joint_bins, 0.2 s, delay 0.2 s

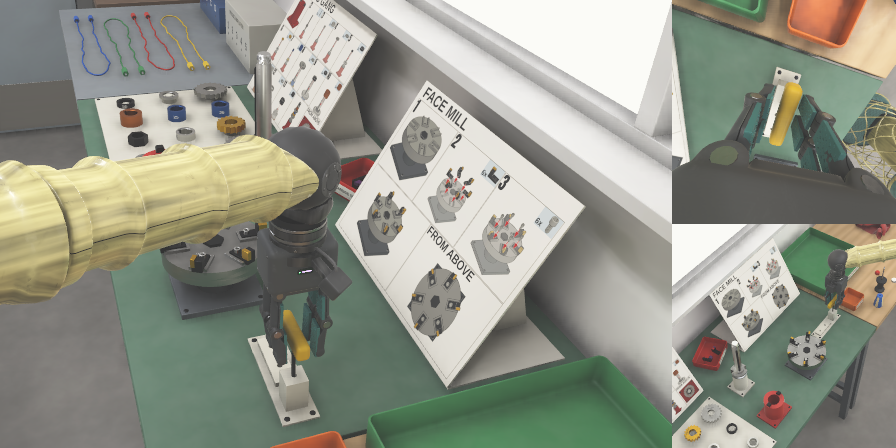R joints 131 40 44 91 121 75 126, 808 -302 115, 0 0 -100, -100 3 0, 34. Torso joints 475. Camera 570 -915 700, 35 76 -54, 92 -39 5

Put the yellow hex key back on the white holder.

131 127 129 126 131 133 127 77 128
